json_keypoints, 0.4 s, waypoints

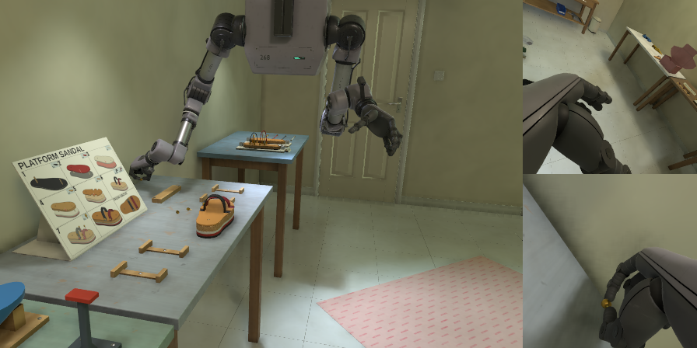R -5 -616 36, -47 -17 -87, 1 -98 19, 0, tips 15 35 108, 22 55 110, 5 44 67, -12 41 60, -27 38 54. L 407 310 352, 84 -29 -45, -22 -95 20, 96, tips 15 12 123, 26 -105 124, 5 -106 125, -16 -106 122, -40 -102 103. Base. Camera 1528 238 526, -95 -20 -26, -21 98 3
{"right": {"points": [52.0, -595.8, 139.9, -4.7, -606.4, 34.2, -4.5, -626.0, 38.0], "thumb": [14.8, 35.0, 108.1], "index": [21.6, 55.3, 110.0], "middle": [5.0, 43.8, 67.2], "ring": [-11.5, 41.1, 59.6], "little": [-27.3, 38.3, 54.0]}, "left": {"points": [306.2, 344.9, 406.1, 394.6, 254.6, 363.8, 420.3, 365.2, 340.1], "thumb": [15.0, 12.0, 123.1], "index": [25.9, -105.4, 124.4], "middle": [5.0, -106.2, 125.3], "ring": [-16.1, -106.3, 121.7], "little": [-39.7, -102.0, 103.2]}, "base": [0.0, 0.0, 0.000]}

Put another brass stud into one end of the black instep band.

{"right": {"points": [81.0, -549.7, 173.3, 42.3, -542.8, 59.5, 45.9, -563.1, 58.9], "thumb": [15.3, 37.8, 107.1], "index": [21.6, 52.3, 108.1], "middle": [5.0, 43.8, 67.3], "ring": [-11.4, 41.1, 59.3], "little": [-27.1, 38.5, 53.7]}, "base": [0.0, 0.1, 0.000]}
